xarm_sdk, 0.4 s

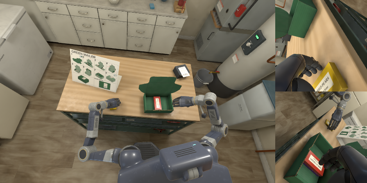R 428 -179 1060, 25 0 -97, 1 100 0, 63, tips 15 8 125, 21 85 125, 4 86 125, -12 86 122, -27 85 110. L 504 342 897, 45 5 -89, -11 99 0, 83, tips 15 2 124, 21 -95 126, 4 -96 125, -13 -96 122, -28 -97 106. Base. Camera 88 239 1972, 45 -10 -89, -4 -100 9
right.set_servo_cartesian([427.6, -179.1, 1060.3, 179.9, 14.2, 179.3])
right.set_gripper_position(555)
right.move_thumb(15.4, 7.7, 124.5)
right.move_index(21.1, 85.0, 125.3)
right.move_middle(4.5, 85.6, 125.4)
right.move_ring(-12.4, 85.8, 121.9)
right.move_little(-26.7, 85.0, 110.3)
left.set_servo_cartesian([504.4, 341.5, 897.5, 179.7, 27.0, -174.0])
left.set_gripper_position(737)
left.move_thumb(14.9, 2.4, 124.4)
left.move_index(21.2, -95.5, 125.5)
left.move_middle(3.6, -96.1, 124.8)
left.move_ring(-12.5, -96.5, 122.0)
left.move_little(-27.8, -97.3, 106.0)
base.move(0.0, 0.0, 0.0)

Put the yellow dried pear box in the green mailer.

right.set_servo_cartesian([427.7, -179.1, 1060.2, 179.9, 14.2, 179.3])
right.set_gripper_position(553)
right.move_thumb(15.4, 7.6, 124.5)
right.move_index(21.0, 85.2, 125.3)
right.move_middle(4.5, 85.8, 125.5)
right.move_ring(-12.4, 86.0, 121.9)
right.move_little(-27.3, 88.8, 108.9)
left.set_servo_cartesian([504.4, 341.4, 897.6, 179.7, 27.0, -174.0])
left.set_gripper_position(439)
left.move_thumb(15.0, -15.2, 124.5)
left.move_index(21.1, -77.0, 125.6)
left.move_middle(3.6, -76.9, 125.4)
left.move_ring(-12.5, -78.9, 122.0)
left.move_little(-27.7, -82.4, 108.8)
base.move(0.0, -0.2, 0.0)
